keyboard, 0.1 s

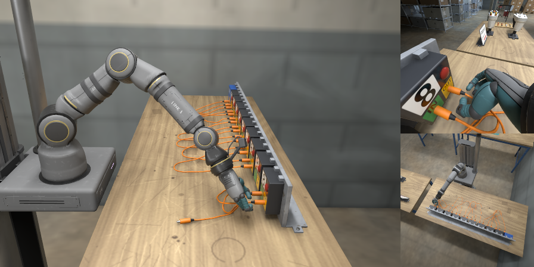R 154 520 727, 62 76 19, 0 24 -97, 10, tips 14 22 92, 14 54 92, 6 36 59. Base. Camera 1422, 1 40 92, 100 -3 0

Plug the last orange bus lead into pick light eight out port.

> a14 r8 k1 q5 z13
